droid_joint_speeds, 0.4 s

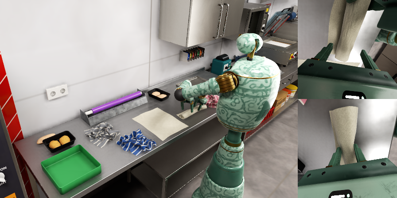R joints 33 13 -63 95 62 -113 10, 388 -36 38, 20 1 -98, -98 0 -20, 39. L joints 60 20 -85 82 104 -103 4, 396 83 61, -20 -1 -98, -98 0 20, 87. Torso joints 550. Base. Camera -657 1504 1105, 64 -60 -48, -67 -74 3

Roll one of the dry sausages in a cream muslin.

[0.17, -0.17, 0.16, -0.46, 0.66, -0.28, -0.09, 0.67, -0.09, 0.19, -0.09, 0.57, -0.77, 0.22, 0.35, 0.21, 0.000, 0.000, 0.000, 0.000]
